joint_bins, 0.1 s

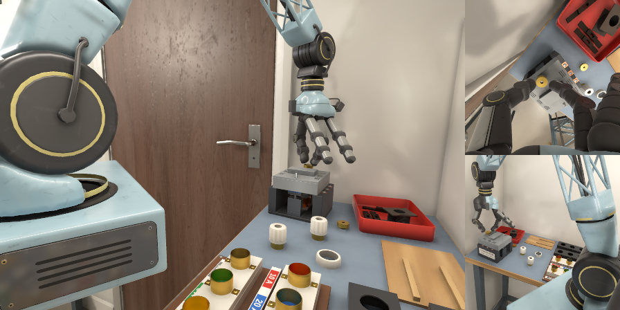R joints -22 23 -16 111 6 48 110, 642 77 143, -1 -3 -100, -30 -95 3, 25, tips 0 -25 176, 30 124 157, 0 23 178, -30 125 157. Torso joints 480. Camera 88 -397 264, 53 83 -17, 84 -54 0

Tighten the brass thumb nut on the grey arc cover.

134 125 135 132 124 121 98 42 128 128 128 128 128 128 128 128 128 128 128 128 128
